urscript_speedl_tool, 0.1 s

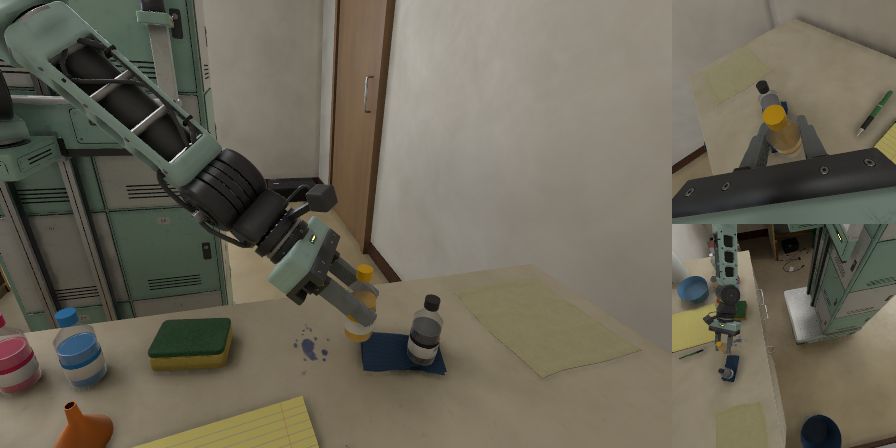R 51 266 338, 79 60 -14, -17 0 -98, 37. Camera 1166, 2 42 91, 100 -5 0

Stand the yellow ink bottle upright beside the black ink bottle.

speedl(in_tool([0.038, -0.053, 0.090, 0.00, 0.00, 0.00]), a=5)
rq_move(188)
